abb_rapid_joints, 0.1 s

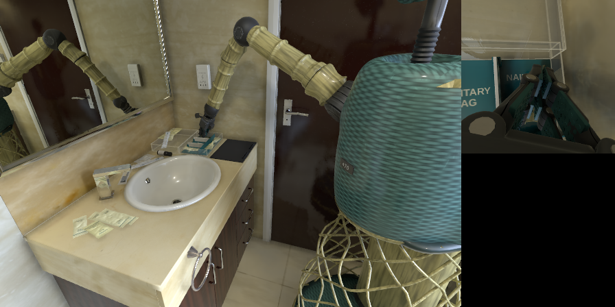R joints 136 43 -38 90 -113 -2 -75, 559 -941 41, 26 -47 -84, -74 -66 14, 2. Torso joints 636. Base. Camera 633 553 634, -15 -88 -45, -98 18 -4
MoveAbsJ [135.8,42.8,-37.7,90.1,-113.1,-1.8,-74.7], vmax, fine, tool0;
g_MoveTo 2.0;
Set_torso [635.8];
Set_base [0.0,0.0,0.0];

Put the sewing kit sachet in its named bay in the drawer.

MoveAbsJ [135.3,42.9,-37.7,89.6,-113.0,-1.3,-74.7], vmax, fine, tool0;
g_MoveTo 14.0;
